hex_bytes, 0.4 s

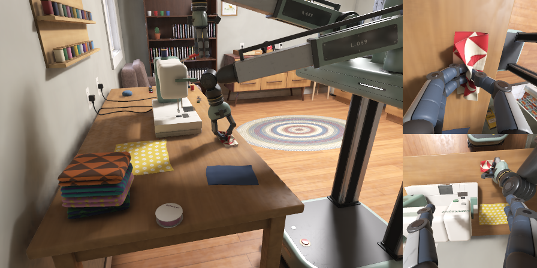R -7 94 1063, 0 100 0, 21 0 -98, 126, tips 0 -75 146, 12 74 147, -12 74 147. L 93 412 947, 27 96 6, 94 -28 20, 0, tips 0 4 143, 12 -8 145, -12 -7 145. Camera 432, -1 39 92, 100 2 0

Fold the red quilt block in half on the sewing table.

8008008008008008000008008008008008008008008008008047C5812B3A7EE7FFB6B8008DA81D80074C81D80075881D
